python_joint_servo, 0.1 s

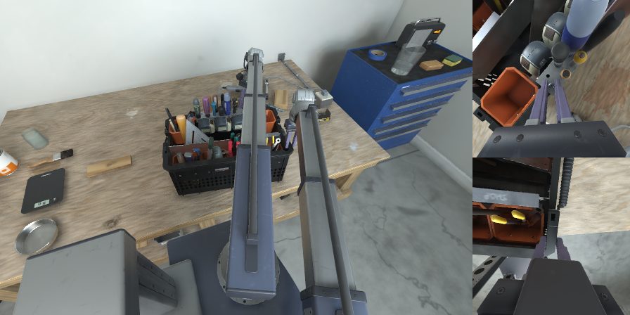R joints -64 206 234 0 -90 -16, 415 588 240, 0 -1 -100, 99 -17 0, 21. L joints 67 213 213 -12 -108 -34, 301 881 256, -31 -21 -93, -57 82 0, 12. Torso joints 610. Camera -15 75 934, 21 59 -78, 94 -33 0
right.servo_j([-1.122, 0.206, 0.234, -0.004, -1.574, -0.276])
right.gripper.move(0.021)
left.servo_j([1.166, 0.213, 0.213, -0.215, -1.893, -0.596])
left.gripper.move(0.012)
torso.move(0.610)

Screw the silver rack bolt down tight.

right.servo_j([-1.122, 0.206, 0.233, -0.005, -1.571, -0.276])
right.gripper.move(0.018)
left.servo_j([1.148, 0.206, 0.207, -0.275, -1.841, -0.819])
left.gripper.move(0.009)
